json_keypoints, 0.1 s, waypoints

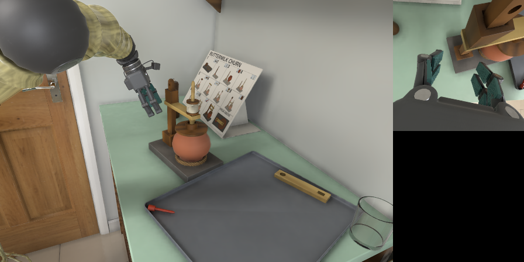R 733 -272 176, 34 -22 -91, -60 -80 -3, 74. Base. Camera 235 -982 521, 63 62 -46, 71 -70 3
{"arm": {"points": [692.4, -244.8, 285.6, 761.5, -234.0, 177.3, 704.8, -309.3, 174.7]}, "base": [0.0, 0.0, 0.000]}

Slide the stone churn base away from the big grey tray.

{"arm": {"points": [670.4, -262.3, 257.2, 752.0, -243.6, 159.2, 709.4, -327.5, 153.0]}, "base": [-0.2, 0.0, 0.000]}
